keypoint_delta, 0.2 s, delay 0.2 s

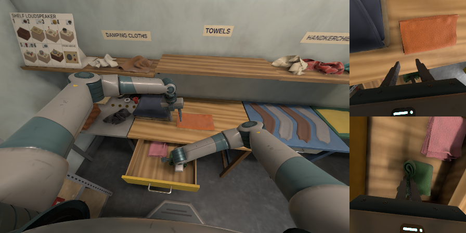R 25 807 302, 1 97 23, 4 -23 97, 9. L 8 596 513, 16 99 -2, 98 -16 -10, 56. Base. Camera 1488, 0 74 67, 100 0 0

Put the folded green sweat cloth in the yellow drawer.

R505502527500497516499497506 L500500500500500500500500500 B500500500
